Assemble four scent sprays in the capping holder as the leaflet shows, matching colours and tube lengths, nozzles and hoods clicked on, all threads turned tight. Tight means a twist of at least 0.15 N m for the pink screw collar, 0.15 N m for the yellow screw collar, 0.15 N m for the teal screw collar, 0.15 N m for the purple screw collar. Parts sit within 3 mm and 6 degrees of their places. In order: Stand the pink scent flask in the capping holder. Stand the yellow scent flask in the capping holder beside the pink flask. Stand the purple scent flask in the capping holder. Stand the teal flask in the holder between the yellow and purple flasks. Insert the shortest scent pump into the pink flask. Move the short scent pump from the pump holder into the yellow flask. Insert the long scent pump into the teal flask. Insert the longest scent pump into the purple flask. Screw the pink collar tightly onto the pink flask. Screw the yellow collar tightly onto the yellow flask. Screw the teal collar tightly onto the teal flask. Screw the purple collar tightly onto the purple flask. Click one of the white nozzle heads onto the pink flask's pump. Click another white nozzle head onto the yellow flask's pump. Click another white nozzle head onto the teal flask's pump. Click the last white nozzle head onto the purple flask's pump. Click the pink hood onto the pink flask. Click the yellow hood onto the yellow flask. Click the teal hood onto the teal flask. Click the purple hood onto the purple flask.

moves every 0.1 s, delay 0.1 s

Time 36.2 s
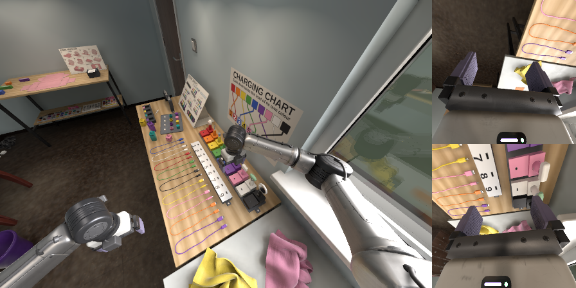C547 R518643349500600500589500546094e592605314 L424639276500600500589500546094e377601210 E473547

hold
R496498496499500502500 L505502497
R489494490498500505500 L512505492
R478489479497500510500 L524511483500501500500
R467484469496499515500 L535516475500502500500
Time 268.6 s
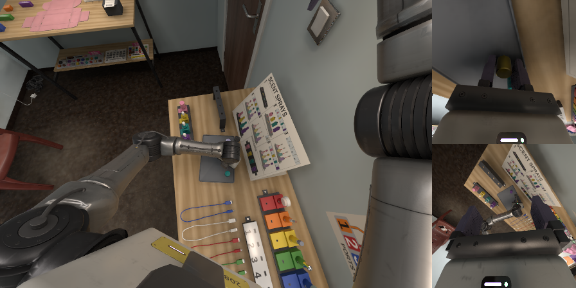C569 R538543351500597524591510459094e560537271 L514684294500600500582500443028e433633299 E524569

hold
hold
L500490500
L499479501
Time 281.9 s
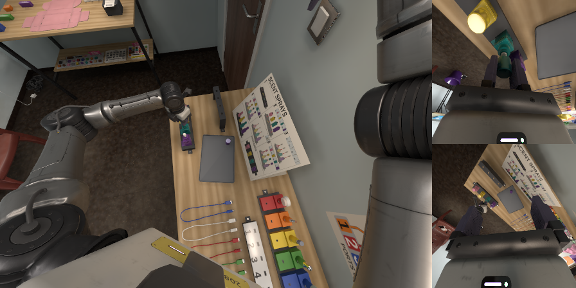C569 R538543351500597524591510459094e560537271 L459654339500600500582500443026e385603305 E524569

hold
hold
L500503500497500502500
L500505500494500504500
L501508501492500505500
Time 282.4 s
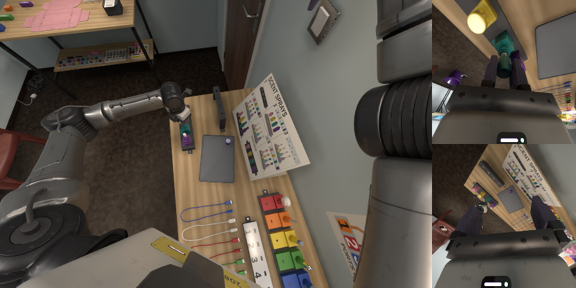C569 R538543351500597524591510459094e560537271 L459655339499600499582500443026e386603305 E524569

L501509501492500506500
L501508501494500505500
L501507501497500503500
L500506501
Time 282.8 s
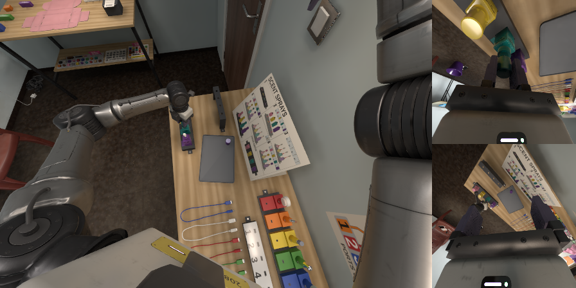C569 R538543351500597524591510459094e560537271 L459658339492599489582500443026e391605307 E524569

L499504500
L499502500
L500502500501500499500
L499502499506500496500
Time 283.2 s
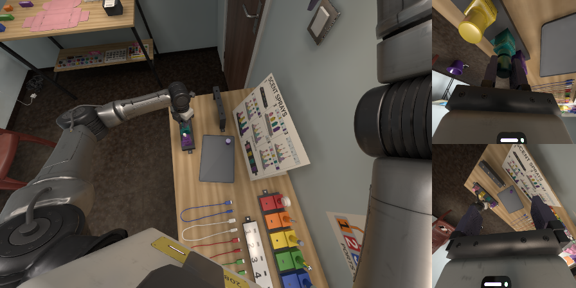C569 R538543351500597524591510459094e560537271 L459660340490599487582501443026e392606307 E524569

L499501498511500492500
L498500498509500493500
hold
hold
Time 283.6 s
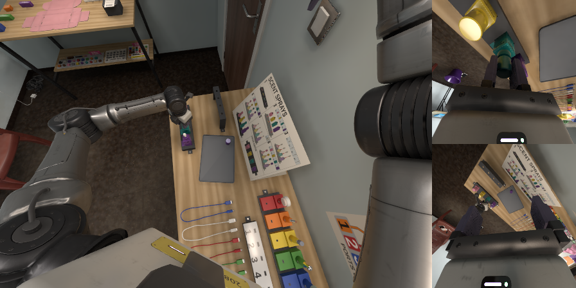C569 R538543351500597524591510459094e560537271 L459661339498600498582500443026e387605305 E524569

hold
hold
L500504499501500500500
L500507500502500499500
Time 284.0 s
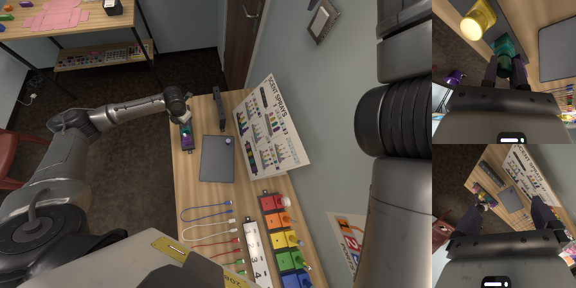C569 R538543351500597524591510459094e560537271 L459661339499600498582500443026e386605304 E524569

L500509499
L500509500
L500509499
L500508499
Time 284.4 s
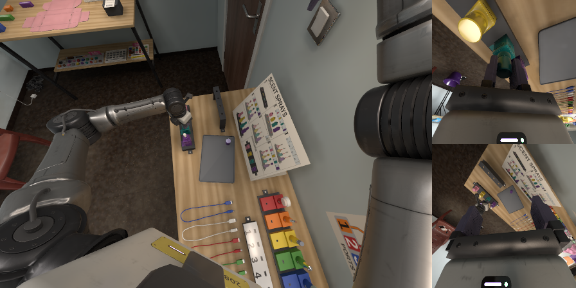C569 R538543351500597524591510459094e560537271 L459662339500600500582500443026e386606304 E524569

L499504498e500498501
L499500499
L499498499
hold
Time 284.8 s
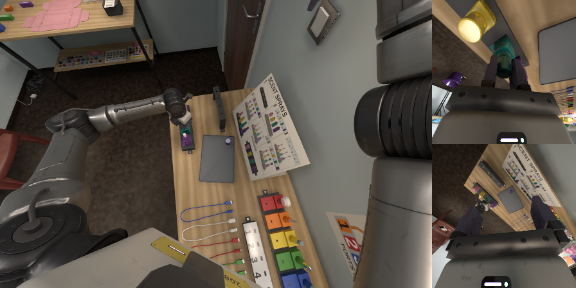C569 R538543351500597524591510459094e560537271 L459662339500600501582500443026e386605304 E524569

hold
hold
L500500500
L500501500500500500510
hold
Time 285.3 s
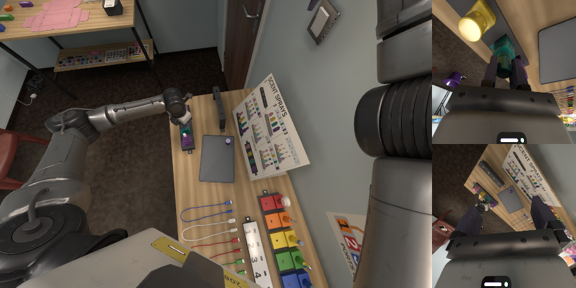C569 R538543351500597524591510459094e560537271 L459662339500600500582500443026e386605304 E524569

hold
hold
hold
hold
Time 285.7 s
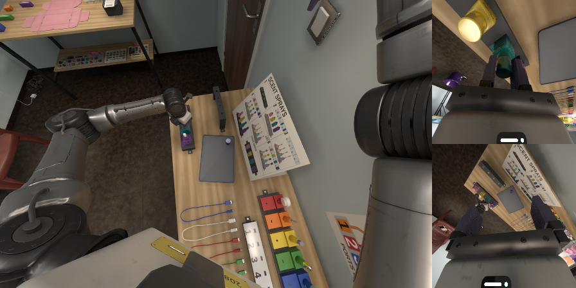C569 R538543351500597524591510459094e560537271 L459662339500600500582500443034e386605304 E524569

hold
hold
L500490500
L502480499500500500505
L514477496
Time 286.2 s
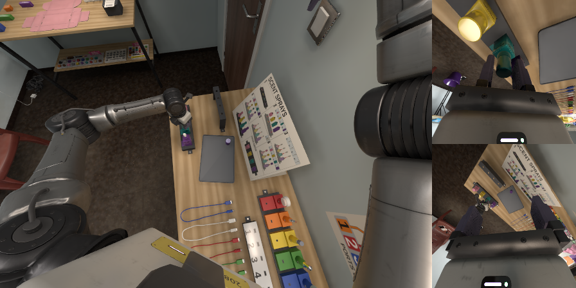C569 R538543351500597524591510459094e560537271 L459662339500600500582500443036e386605304 E524569

L530482492
L546494488
L554505486
L556512485
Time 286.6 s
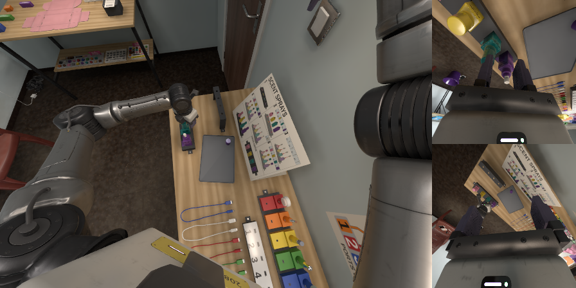C569 R538543351500597524591510459094e560537271 L470654336500600501582500443041e393606308 E524569

L556513485e549516510
L555513485
L555513485500500500500
L555516485
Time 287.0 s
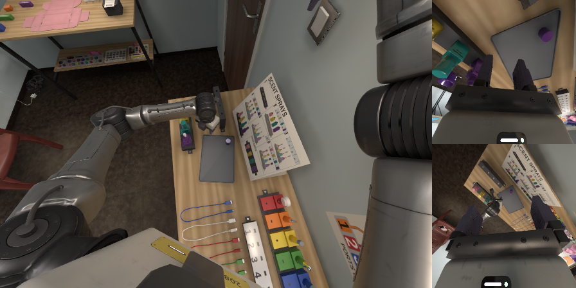C569 R538543351500597524591510459094e560537271 L493659330500600500582500443041e413613312 E524569

L552520486
L539528489
L523535493
L509531497
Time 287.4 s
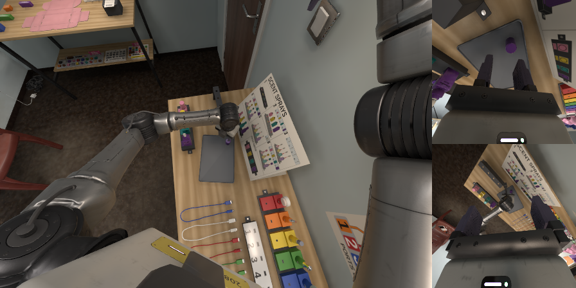C569 R538543351500597524591510459094e560537271 L513667324500600500582500443041e433619310 E524569

L502521500
L499511501
hold
hold
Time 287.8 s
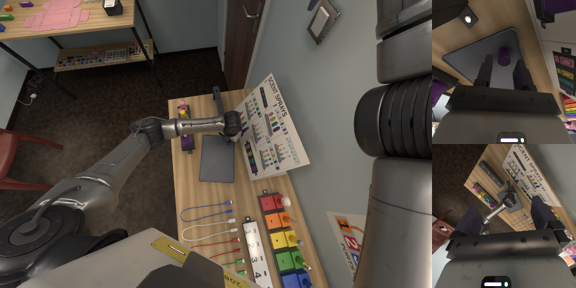C569 R538543351500597524591510459094e560537271 L516677323500600500582500443041e436623308 E524569

L500500500
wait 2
L500508500
L500516500
L500519499
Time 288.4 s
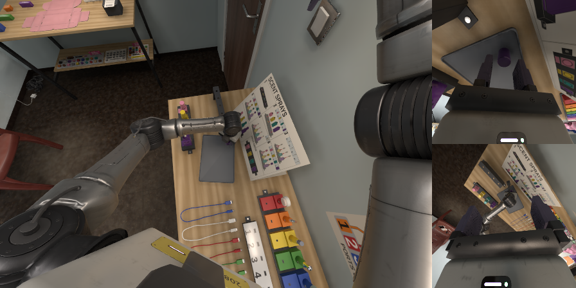C569 R538543351500597524591510459094e560537271 L516678324500600500582500443041e436623307 E524569

L500516499e502503498
L500509500
L500503501
hold
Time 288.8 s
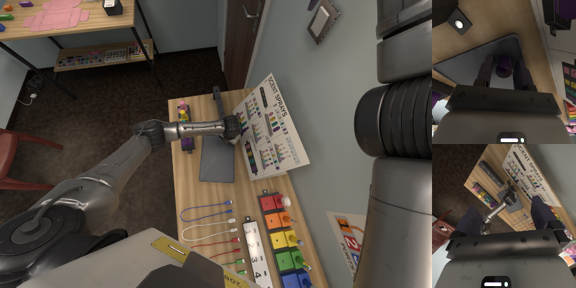C569 R538543351500597524591510459094e560537271 L516684323500600500582500443041e437625306 E524569

L500500500499500500460
hold
hold
hold
